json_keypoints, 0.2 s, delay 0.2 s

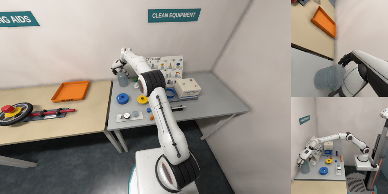R 857 264 133, 30 -17 -94, 50 87 0, 115, tips 22 -1 177, 33 135 178, 9 135 178, -14 57 94, -30 55 85. Base. Camera 21 146 691, 67 -9 -74, -14 -99 0
{"arm": {"points": [821.7, 284.6, 246.0, 823.4, 205.9, 133.0, 891.0, 322.5, 133.3], "thumb": [21.7, -0.9, 176.5], "index": [33.2, 135.4, 178.2], "middle": [8.6, 135.0, 177.9], "ring": [-14.1, 57.1, 94.2], "little": [-29.8, 55.4, 84.8]}, "base": [0.0, 0.0, 0.000]}

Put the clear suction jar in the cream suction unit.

{"arm": {"points": [821.6, 285.0, 243.3, 827.6, 213.0, 130.4, 887.3, 316.3, 130.7], "thumb": [21.8, 8.1, 176.5], "index": [33.3, 128.6, 178.1], "middle": [8.6, 126.7, 177.9], "ring": [-14.2, 57.2, 94.4], "little": [-29.2, 55.5, 84.9]}, "base": [-0.1, 0.0, 0.000]}
